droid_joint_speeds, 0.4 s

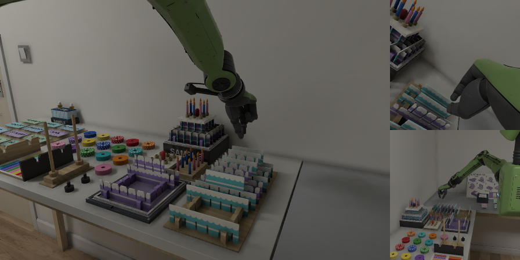R joints -45 111 82 -3 110, 528 -576 149, 19 -14 -97, 97 -10 20, 0, tips 15 35 125, 16 58 126, 6 44 74, -10 40 66. Torso joints 749. Base. Camera -161 -729 367, 88 37 -29, 39 -92 0

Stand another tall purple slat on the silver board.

[-0.01, 0.01, 0.00, 0.00, 0.01, 1.00, 0.000, 0.000, 0.000, 0.000, 0.000, 0.000, 0.000, 0.000, 0.000, 0.000, 0.000, 0.000, -0.096, 0.000, 0.000, 0.000]
